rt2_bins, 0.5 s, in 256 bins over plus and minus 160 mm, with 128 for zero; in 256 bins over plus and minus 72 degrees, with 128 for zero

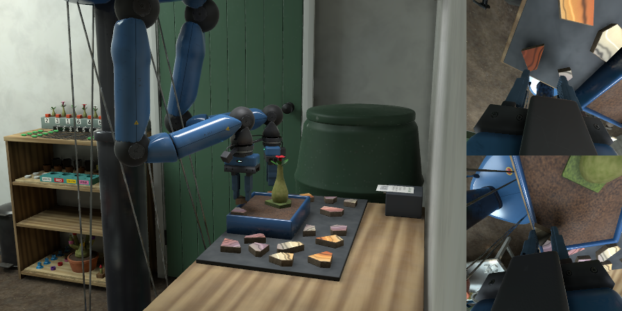R 295 -28 106, 0 0 -100, 100 -1 0, 26. L 302 270 79, 0 -2 -100, 36 -93 1, 52. Base. Camera 782 -1490 546, -32 92 -20, 94 33 -1

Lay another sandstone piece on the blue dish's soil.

0 128 128 128 128 128 129 254 133 152 114 128 128 117 113 128 128 128
